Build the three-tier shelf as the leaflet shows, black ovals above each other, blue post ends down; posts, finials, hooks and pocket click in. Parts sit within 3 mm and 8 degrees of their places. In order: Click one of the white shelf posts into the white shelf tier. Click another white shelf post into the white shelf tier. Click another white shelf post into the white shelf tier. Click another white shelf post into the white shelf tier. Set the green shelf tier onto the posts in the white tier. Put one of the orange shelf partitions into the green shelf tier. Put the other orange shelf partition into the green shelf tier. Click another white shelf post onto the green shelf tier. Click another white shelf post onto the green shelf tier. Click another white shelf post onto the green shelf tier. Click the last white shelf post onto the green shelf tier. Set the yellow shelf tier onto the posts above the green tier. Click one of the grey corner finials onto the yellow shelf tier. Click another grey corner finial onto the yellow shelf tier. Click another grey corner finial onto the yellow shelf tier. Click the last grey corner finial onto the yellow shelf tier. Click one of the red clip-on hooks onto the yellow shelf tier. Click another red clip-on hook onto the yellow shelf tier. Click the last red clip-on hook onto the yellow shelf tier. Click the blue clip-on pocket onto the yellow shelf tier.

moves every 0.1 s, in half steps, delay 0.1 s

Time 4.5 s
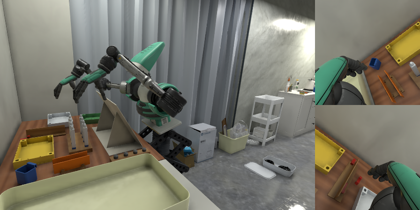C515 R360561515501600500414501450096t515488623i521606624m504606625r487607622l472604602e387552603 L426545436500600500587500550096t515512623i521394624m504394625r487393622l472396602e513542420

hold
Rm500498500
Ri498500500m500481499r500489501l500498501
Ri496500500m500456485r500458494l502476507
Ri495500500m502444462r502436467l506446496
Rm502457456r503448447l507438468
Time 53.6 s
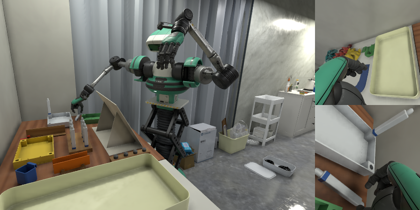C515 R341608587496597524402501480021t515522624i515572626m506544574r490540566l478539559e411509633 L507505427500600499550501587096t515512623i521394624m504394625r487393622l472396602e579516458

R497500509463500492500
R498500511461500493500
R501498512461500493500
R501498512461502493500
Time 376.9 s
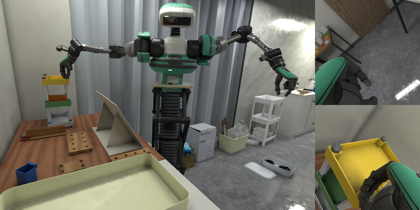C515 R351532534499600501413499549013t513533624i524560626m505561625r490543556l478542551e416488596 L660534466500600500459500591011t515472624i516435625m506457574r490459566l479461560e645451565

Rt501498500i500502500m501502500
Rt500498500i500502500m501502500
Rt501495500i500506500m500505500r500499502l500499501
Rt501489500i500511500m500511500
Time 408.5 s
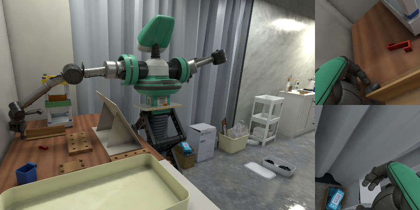C515 R574547675500600500489500599036t515521624i524573626m506573626r490540566l479539560e610490573 L302616486492600498562503421017t515475624i515430625m507456575r490460566l478461559e383523488

Lt500495500
Lt500495500i500504500
Li500504500
Lt500495500i500504500
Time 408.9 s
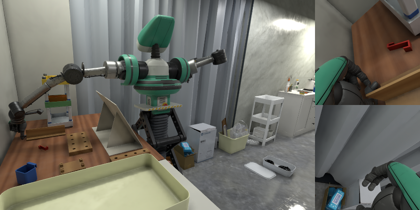C515 R574547675500600500489500599036t515521624i524573626m506573626r490540566l479539560e610490573 L302616486492600497562503421011t515471625i515435625m507456575r490460566l478461559e383523488

Lt500496499i500502499
Lt500490497i501508498m500500498r500500498l501500498
Lt501485495i502513496m500500497r500500497
Lt502484495i503514496l501499497
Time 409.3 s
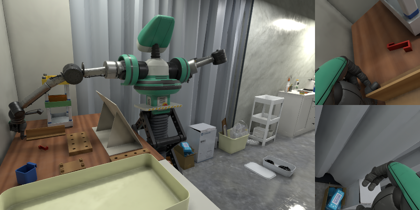C515 R574547675500600500489500599036t515521624i524573626m506573626r490540566l479539560e610490573 L302616486492600498562503421009t515470625i515436625m507456574r490460566l479461559e383523488

Li502515495m500500497r500500497
Li502515495m500500497r500500497l501500498
Lm500500497l500500498
Lm500500497r500500497l500500498
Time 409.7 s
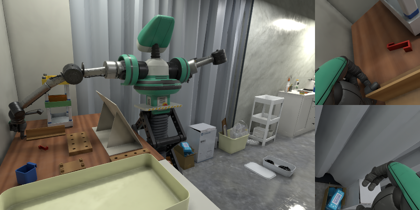C515 R574547675500600500489500599036t515521624i524573626m506573626r490540566l479539560e610490573 L302617486492600498561503421007t514469624i515437625m507456569r490460561l479460555e383523488

hold
L500498500m500500497r500499497l500499498
L500482500
L500462500m500500497r500499498l500499498
L500448500
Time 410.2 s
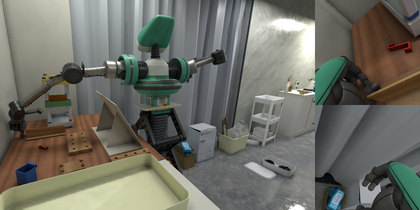C515 R573547675500600500489500599036t515521624i524573626m506573626r490540566l479539560e610490573 L302615486492600498561503421007t514469624i515437625m507456566r490459558l479459553e383522488

L500448500t503485496m500500497r499499498l500499498
L500448500e520470472
L501452498500498500500
L506464496500492500500
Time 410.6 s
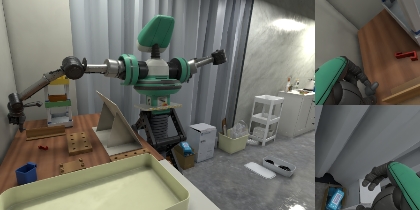C515 R574547675500600500489500599036t515521624i524573626m506573626r490540566l479539560e610490573 L302604486491600497562503421007t515469624i515437625m507456563r490458556l478458551e387515482

L515476492501484498500
L523482489501474498500
L529482485500468500500
L534482485500464500500
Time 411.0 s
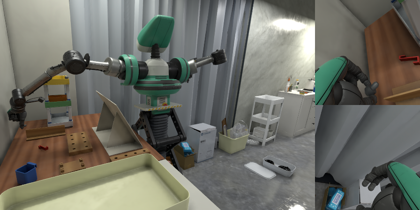C515 R573547675500600500489500599036t515521624i524573626m506573626r490540566l479539560e610490573 L305599484492600496572503430007t515469624i515437625m507456563r490458556l478458551e392507477

L534482485500462500500
L535486483500462500500
L534490481500462500500
L530494479501462498500
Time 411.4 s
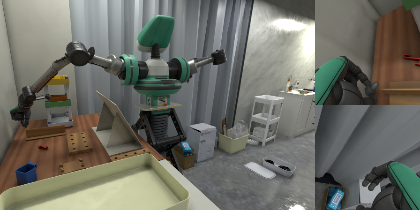C515 R574547675500600500489500599036t515521624i524573626m506573626r490540566l479539560e610490573 L312596481493600495587503451007t515469624i515437625m507456563r490458556l478458551e398497473

L526498477501462498500
L524504474498462499500
L523510471498462499500
L521516470500462500500
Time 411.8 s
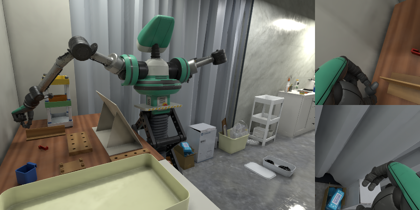C515 R574547675500600500489500599036t515521624i524573626m506573626r490540566l479539560e610490573 L317596477495600493596503473007t515469624i515437625m507456563r490458556l478458551e402490473

L519522469500462500500
L517530468498462499500
L515542469498462499500
L508558475498464499500
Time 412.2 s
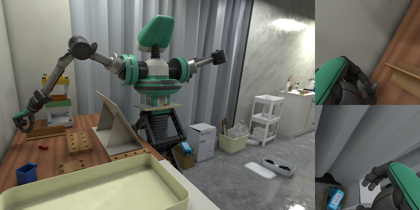C515 R574547675500600500489500599036t515521624i524573626m506573626r490540566l479539560e610490573 L321601470497600492600503503007t515469624i515437625m507456563r490458556l478458551e401490474

L502570481500468500500
L500560491500480500500
L499542497500490500500
L500524500
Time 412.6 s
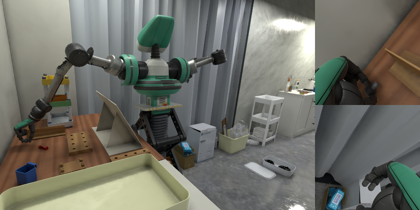C515 R573547675500600500489500599036t515521624i524573626m506573626r490540566l479539560e610490573 L322613466499600492598503522007t515469624i515437625m507456563r490458556l478458551e397498474

L500518500
hold
L500504500
hold
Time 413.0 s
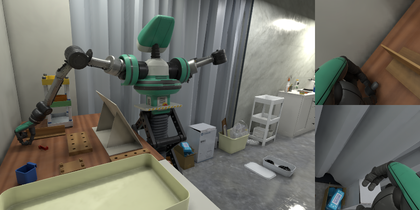C515 R574547675500600500489500599036t515521624i524573626m506573626r490540566l479539560e610490573 L322616466499600492597503523007t515469624i515437625m507456563r490458556l478458551e396501474

hold
Lt501492498i501507498
Lt500501500i500501500
Li500499500
Lt500502500i500499500
Lt500503500i500499500
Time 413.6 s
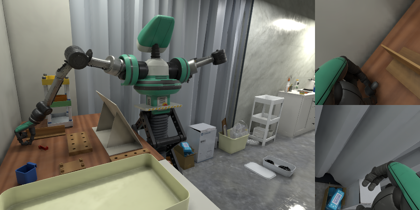C515 R574547675500600500489500599036t515521624i524573626m506573626r490540566l479539560e610490573 L322616466499600492597503523009t515469624i515435625m507456563r490458556l478458551e396501474

Lt500504500i500498500
Lt500506500i500497499
Lt500506501
Lt500506501i500499500
